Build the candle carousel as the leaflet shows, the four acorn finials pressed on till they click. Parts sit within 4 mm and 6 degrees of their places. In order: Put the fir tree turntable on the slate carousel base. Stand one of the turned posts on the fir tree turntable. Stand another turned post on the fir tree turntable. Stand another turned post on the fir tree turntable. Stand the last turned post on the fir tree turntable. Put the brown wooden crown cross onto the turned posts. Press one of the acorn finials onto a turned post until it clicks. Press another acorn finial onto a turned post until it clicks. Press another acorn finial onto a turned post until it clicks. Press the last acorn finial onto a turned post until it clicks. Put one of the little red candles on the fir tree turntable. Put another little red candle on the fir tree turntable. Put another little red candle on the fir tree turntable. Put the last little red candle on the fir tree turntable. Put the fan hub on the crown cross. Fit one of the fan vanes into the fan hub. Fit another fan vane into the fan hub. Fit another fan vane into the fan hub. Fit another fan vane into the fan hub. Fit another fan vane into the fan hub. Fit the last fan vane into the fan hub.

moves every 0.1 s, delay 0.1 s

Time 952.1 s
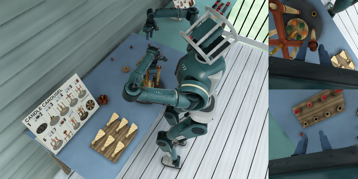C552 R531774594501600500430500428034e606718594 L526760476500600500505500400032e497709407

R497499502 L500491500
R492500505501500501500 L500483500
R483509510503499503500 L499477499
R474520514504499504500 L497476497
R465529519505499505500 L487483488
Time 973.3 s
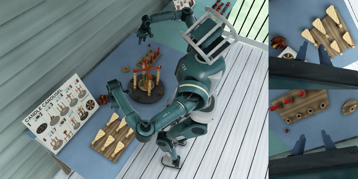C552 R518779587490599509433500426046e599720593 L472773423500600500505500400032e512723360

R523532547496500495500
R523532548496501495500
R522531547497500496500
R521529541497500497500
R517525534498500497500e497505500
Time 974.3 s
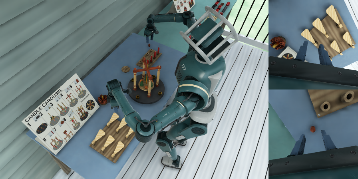C552 R535804622501600499433500426046e601727594 L472773423500600500505500400032e512723360

hold
hold
R500507500
R500516500
R500522499
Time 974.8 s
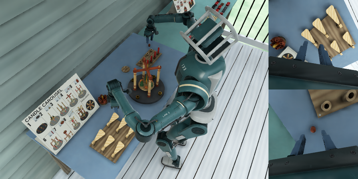C552 R535806622501600500433500426046e600729593 L472773423500600500505500400032e512723360

R500523500501500500486
R500519500
R500514500500500500460
R500507500500500500466
hold
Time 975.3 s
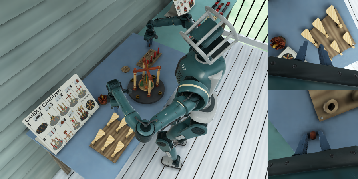C552 R535816622501600500433501426021e598732593 L472773423500600500505500400032e512723360

hold
R500498500
R500492499
R500485496
R501475483
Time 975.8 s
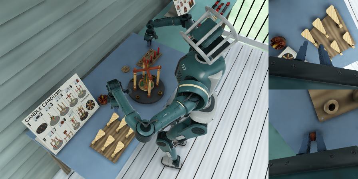C552 R535814621501600501433501426017e599731593 L472773423500600500505500400032e512723360

R502468469
R503468455e521486502 Le500500501
R504471446
R504473442
R504473442
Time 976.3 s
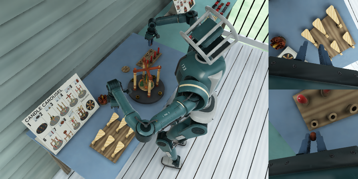C552 R537799600500600501433501426017e609725594 L472773423500600500505500400032e512723360

R504473441
R504473441
R504474441
R504473441e486489499
R504473441
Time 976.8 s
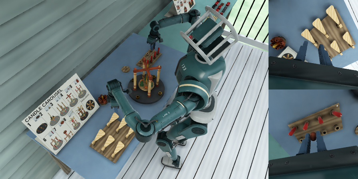C552 R539784570500600501433501426017e608722594 L472773423500600500505500400032e512723360

R504473441
R504474440
R504474440
R504473441
R504473441e456475484
